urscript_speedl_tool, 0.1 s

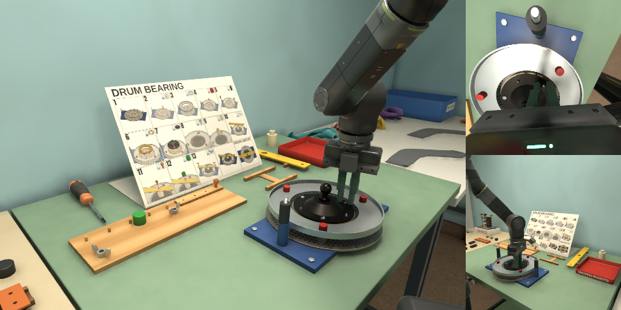R 260 334 658, 0 100 0, 88 -1 -48, 13. Base. Camera 1239, 1 34 94, 100 -2 0

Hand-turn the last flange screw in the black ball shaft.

speedl(in_tool([-0.004, 0.000, 0.006, 0.00, 0.02, -1.99]), a=5)
rq_move(226)
set_base([0.000, 0.000, 0.00])
